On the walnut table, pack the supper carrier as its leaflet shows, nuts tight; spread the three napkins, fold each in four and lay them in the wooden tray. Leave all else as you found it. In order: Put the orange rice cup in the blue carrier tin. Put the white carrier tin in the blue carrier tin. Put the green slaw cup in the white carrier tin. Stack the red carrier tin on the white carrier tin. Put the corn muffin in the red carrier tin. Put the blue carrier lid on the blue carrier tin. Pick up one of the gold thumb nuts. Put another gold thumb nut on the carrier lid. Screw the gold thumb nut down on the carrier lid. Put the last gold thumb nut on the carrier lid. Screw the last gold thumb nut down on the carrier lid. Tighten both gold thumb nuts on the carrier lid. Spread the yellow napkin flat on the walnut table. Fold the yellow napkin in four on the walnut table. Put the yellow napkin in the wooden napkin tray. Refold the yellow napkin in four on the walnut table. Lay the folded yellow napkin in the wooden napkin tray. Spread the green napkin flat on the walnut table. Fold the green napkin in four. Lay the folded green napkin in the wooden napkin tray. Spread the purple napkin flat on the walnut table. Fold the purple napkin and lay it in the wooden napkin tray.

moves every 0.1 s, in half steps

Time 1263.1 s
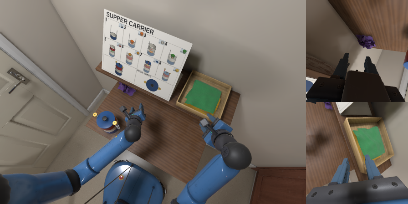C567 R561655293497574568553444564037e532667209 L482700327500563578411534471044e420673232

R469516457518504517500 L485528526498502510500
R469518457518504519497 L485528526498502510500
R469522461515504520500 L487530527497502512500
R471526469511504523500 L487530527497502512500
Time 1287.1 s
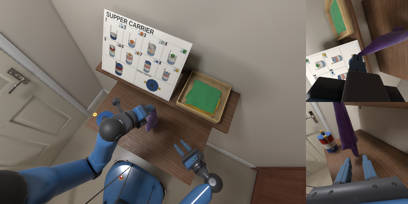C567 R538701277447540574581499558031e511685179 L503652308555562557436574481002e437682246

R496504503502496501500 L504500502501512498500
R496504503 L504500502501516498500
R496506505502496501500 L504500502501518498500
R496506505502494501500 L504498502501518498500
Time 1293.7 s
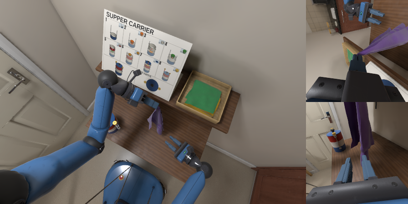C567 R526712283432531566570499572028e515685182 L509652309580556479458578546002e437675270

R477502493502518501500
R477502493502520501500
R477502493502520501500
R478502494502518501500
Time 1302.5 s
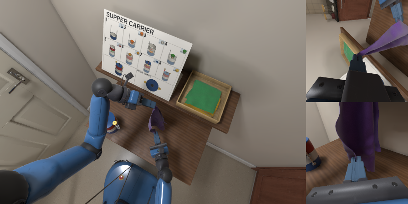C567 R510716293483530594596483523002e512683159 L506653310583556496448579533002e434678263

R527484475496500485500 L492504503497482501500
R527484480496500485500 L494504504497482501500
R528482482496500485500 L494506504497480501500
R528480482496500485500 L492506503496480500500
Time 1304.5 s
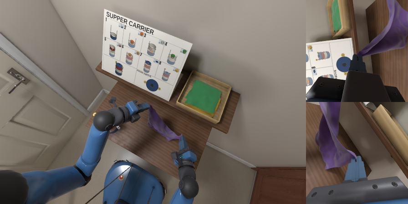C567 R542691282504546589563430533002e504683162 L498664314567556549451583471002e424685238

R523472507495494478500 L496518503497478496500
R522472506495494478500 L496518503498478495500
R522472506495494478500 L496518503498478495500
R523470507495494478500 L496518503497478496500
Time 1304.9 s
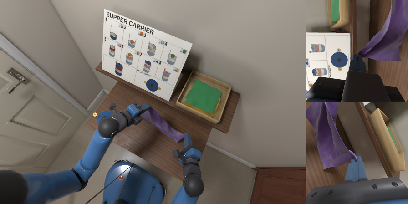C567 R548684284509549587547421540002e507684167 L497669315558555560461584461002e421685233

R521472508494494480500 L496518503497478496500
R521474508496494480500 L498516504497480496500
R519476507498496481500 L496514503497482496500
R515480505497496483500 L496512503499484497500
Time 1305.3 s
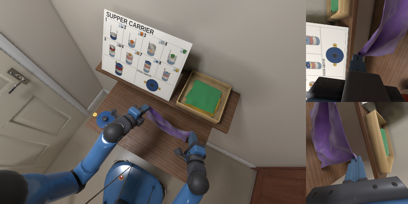C567 R552679285512550586534417544002e510685173 L497672316551555566469584455002e419685232

R512484503497496488500 L497510501499488497500
R510486502497498492500 L497508501499490497500
R506492501499498493500 L500506500
R504496502 L500504500500496500500
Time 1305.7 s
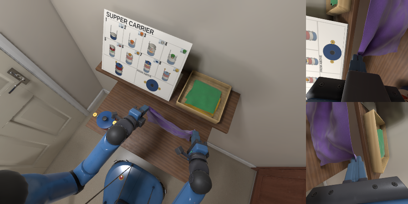C567 R555675286515550585525415546002e511685176 L496674316546554570475584452002e419685231

R502498501
R500498500498500499500
hold
hold
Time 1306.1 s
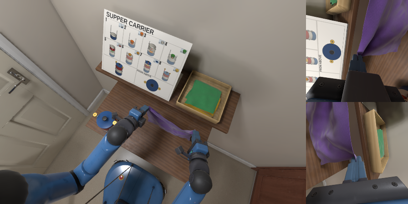C567 R555675286515551585524415547002e511685176 L496675316545554571475584451002e419685231

hold
hold
hold
hold
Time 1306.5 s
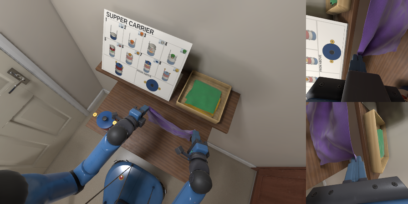C567 R555675286515551585524415547002e511685176 L496675316545554571475584451002e419685231

hold
hold
hold
R502502501 L500500500
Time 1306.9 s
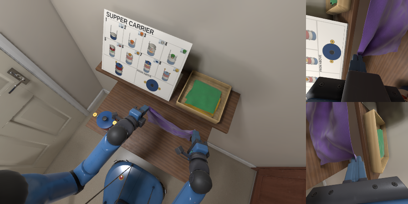C567 R555675286515551585524415547002e511685176 L496675316545554571475584451002e419685231

R503504504 L501504503
R506506507503500499500 L503508508501502498500
R507510510 L506510511502502496500
R507512512 L506512511502502496500
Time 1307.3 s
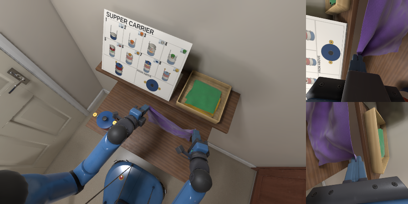C567 R556677287515550585524414546002e512685177 L497676318546553571476584452002e419685231

R507512512 L506512511
R507512512501500498500 L506512511501502498500
R507512512 L507512512502504496500
R507512512503500499500 L507514512
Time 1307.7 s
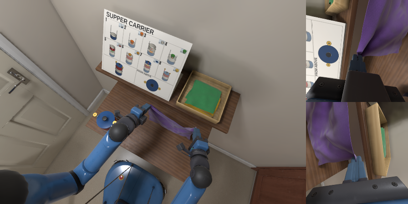C567 R558679290515550585523414546002e512685178 L498679320548552570476585453002e418685231

R507512512 L506512511502502496500
R507512512 L506512511
R507512512 L506512511501502498500
R507512512503500499500 L506512511502504496500
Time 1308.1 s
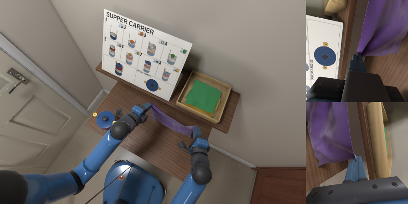C567 R560682293515549586523414545002e513685179 L500682323551550570477586455002e419685231

R507512510 L506512511
R505510509504500497500 L505510509504500497500
R505510509504500497500 L505508509
R504512506504500497500 L505510509504500497500
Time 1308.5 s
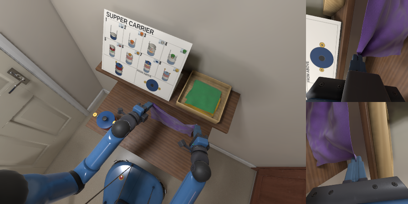C567 R561685295516546587522412543002e513685180 L501685325552548570478587456002e419685231

R504510506504500497500 L505510509505500498500
R501512503503500499500 L502512505
R498512499 L500512500
R496516494 L496516494
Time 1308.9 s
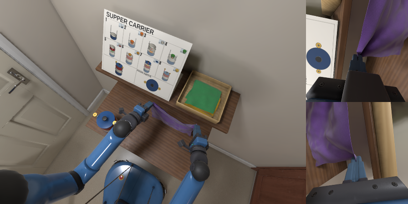C567 R561687296517544588521411541002e513685179 L502687327553546571479588458002e418685230

R494520489497500501500 L494520489497500501500
R492524483495500502500 L492522483495500502500
R491526482495500502500 L491524481495500502500
R488528479495500502500 L489528477494500504500
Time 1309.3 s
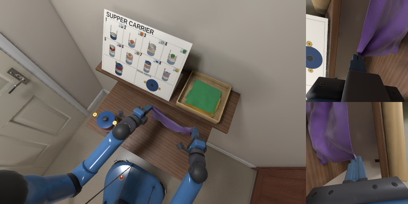C567 R560693293516547587522413543002e511685175 L500692324552549570478587456002e416685228

R486530474494502504500 L486532474494500504500
R484534468492502503500 L484534468494500504500
R481536465493502501500 L481536465494498504500
R480538462493502501500 L479538464494498504500
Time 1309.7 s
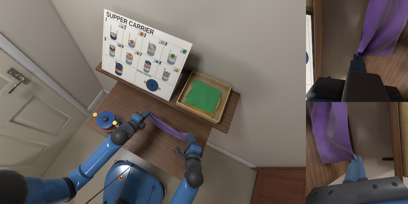C567 R556700286516552584524415547002e507684169 L497700317550554568476584452002e411685223

R480540462492502503500 L482538463494500504500
R481538465492502503500 L482538463493500506500
R483538466492502503500 L482538463493498506500
R481540465492502503500 L481538465493498506500
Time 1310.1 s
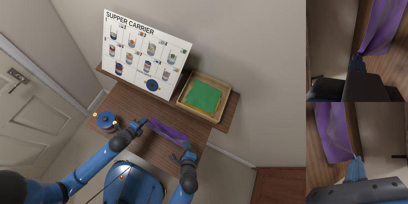C567 R552709278517557580527419552002e503683162 L493708309547559566473581447002e404684219

R479540464491502500500 L481538465494500504500
R481538465491502500500 L480540462494500504500
R482538463492504503500 L480540462491498505500
R482538463492504503500 L481538465491498505500
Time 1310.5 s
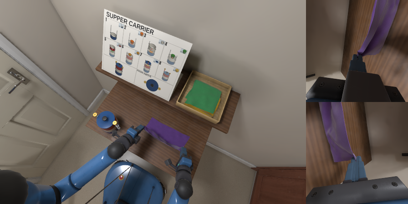C567 R548718270518562576529423556002e500680155 L489717300545564563471577443002e398682216

R481538465493502501500 L481538465494498504500
R482536467495502502500 L483536466496500503500
R482536467496502500500 L483536466496500503500
R482536467496502500500 L485534466496498503500
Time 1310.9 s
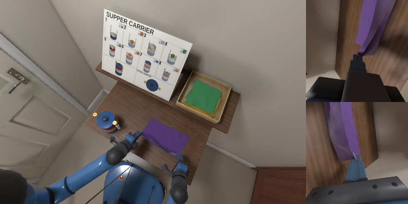C567 R545725264518565574531425559002e498678148 L485724294543566561470574440002e393680214

R482534467496502500500 L484534468
R484534468496502498500 L484534468499500502500
R484536468498502499500 L484536468498500504500
R484534468498502499500 L484534468
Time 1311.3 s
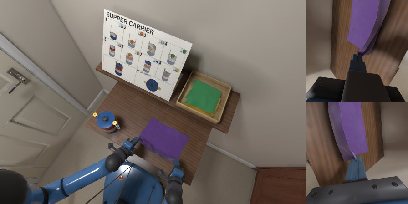C567 R540734256520567571531427560002e497675143 L481733286541568560469573439002e387678215

R483534470496502498500 L484534468497498501500
R483534470496502498500 L484534468497498501500
R484534468498502499500 L484534468498498504500
R484534468497502501500 L484534468
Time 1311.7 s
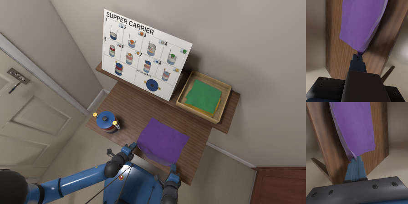C567 R537740250522568570531427561002e498673138 L478740280540569560469572438002e382677218

R484534468496502500500 L484534468
R486532474496502498500 L485532471497500501500
R487530476498502499500 L487530476496498503500
R490526480498502499500 L490526480
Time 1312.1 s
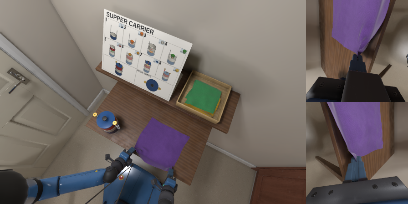C567 R534748243523570568532429562002e502671134 L474747273538570560468571437002e379676223

R492520483 L492520483
R493518486498502499500 L493518488
R494518489 L494518489502500501500
R494518489499502497500 L494518489
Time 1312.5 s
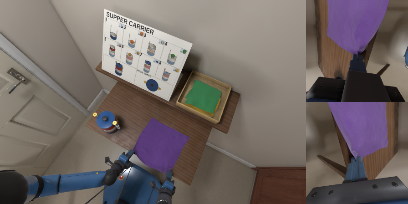C567 R532753240524570567532429563002e506671132 L473752270538571560468570437002e379676227

R493516490 L494514489499498502500
R496512494 L497512492
R498506495 L498508495
hold
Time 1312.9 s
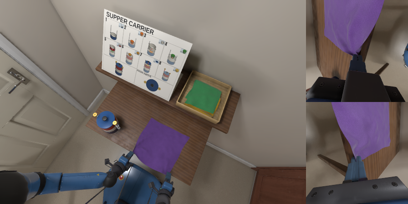C567 R531756238525570567532429562002e510671132 L472755268536571560468570437002e379677229

hold
hold
hold
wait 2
R500500500498502499500 L501500498
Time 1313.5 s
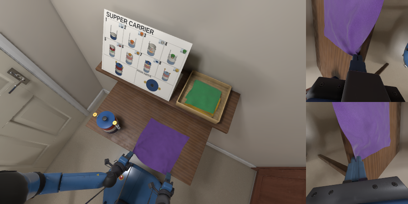C567 R531756237525570567532429563002e510671132 L472755267536571560468570437002e379677229

R500500500498502499510 L501500498500500500510
R500500500498502499506 L500500500499498502506
R498500499496504498509 L498500499498498504509
R498500499495506497500 L499500497498498504500
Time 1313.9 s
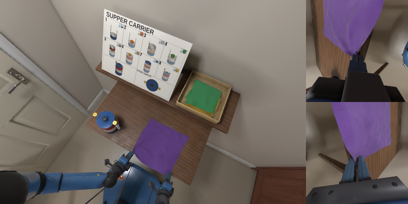C567 R531756237527571565533430563011e514671132 L472755267535572560468570436005e380677229

R500500500495506497500 L501500498498498504503
R501500498495504497507 L500500500498498504500
R501498498495502497508 L498500499497498505503
R500498496493502501500 L496500498494498504500
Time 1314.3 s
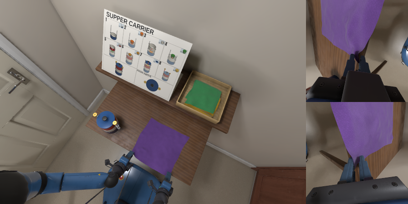C567 R531756237531573561533432565016e519671133 L471755267532574560466568434016e381677230

R501498494492502503500 L495498497491500505500
R502496492489500504500 L491496496490500507500
R502496490486500507500 L491496496489500506500
R501494487485500508500 L489494495486500507500
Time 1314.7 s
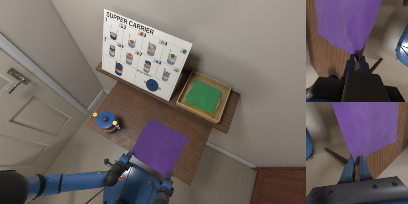C567 R531755235529579554536439570016e515671133 L470755266529579554464561429016e380677227

R501492487486500507503 L487492494485500508503
R500492485486500507500 L487492494485500508500
R500492485485500508500 L488492492485500508504
R501492487485500508500 L488492492485500508500
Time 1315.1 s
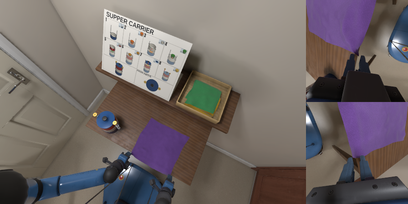C567 R531754232524586545539449576019e509671133 L467753265523587544460550423016e380676222

R501490489485500508503 L489490495486500507507
R502486492485500508500 L492484498486500507500
R503480495485500508504 L494480499485500508510
R503474499486500507500 L499476502486500507500
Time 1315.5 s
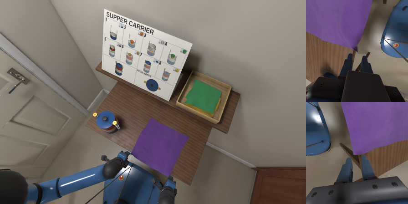C567 R532751230519591536542459581026e504672135 L465750264519591536458540419025e382676217

R503472504488500507503 L501472503486500507504
R505472504488500507500 L502472505488500507500
R504474502489500506500 L500474504489500506500
R503480504491500505500 L500480504491500505500
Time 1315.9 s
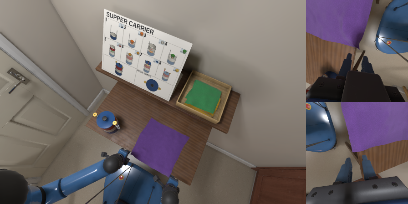C567 R532744231514595527544470585029e502674139 L465744265514596525456529415030e386678214

R501488503494500504500 L501486503494500504500
hold
R500498500
hold
hold
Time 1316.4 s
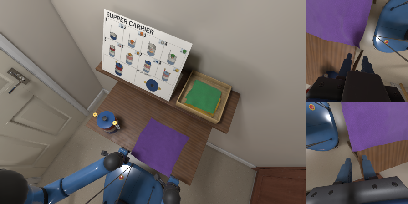C567 R532743231512596524544473586029e502675141 L465742265513597522456525414030e388679214

R499500502498500499500 L499496502
R499498506498500499503 L499490506502502496500
R498496510 L502480510501502494500
R493494514497500501504 L502470514502502490503
